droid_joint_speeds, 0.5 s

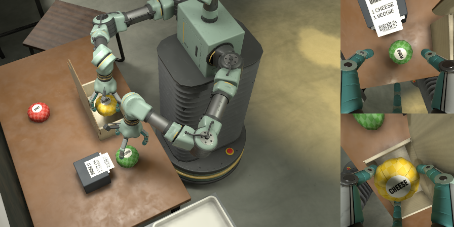R joints 89 6 -72 84 -142 122 -92, 535 55 140, 14 13 -98, 58 -82 -3, 93, tips 0 -55 147, 48 27 147, -45 27 146. L joints 87 48 -71 104 -144 127 -66, 530 270 135, 19 2 -98, 25 -97 3, 115, tips 0 66 146, 57 -33 146, -57 -33 146. Torso joints 266. Base. Camera 739 1068 1553, -25 -50 -83, -89 45 0

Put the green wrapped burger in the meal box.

[0.00, 0.00, 0.00, 0.00, 0.00, 0.00, 0.00, 0.45, 0.000, 0.000, 0.000, 0.000, 0.000, 0.000, -0.001, -0.003, 0.000, -0.13, -0.06, -0.01, -0.03, -0.11, -0.04, 0.28, 0.19, 0.000, 0.000, 0.000, 0.000, 0.000, 0.000, 0.000, 0.000, 0.000, 0.002, 0.000, 0.000, 0.000]
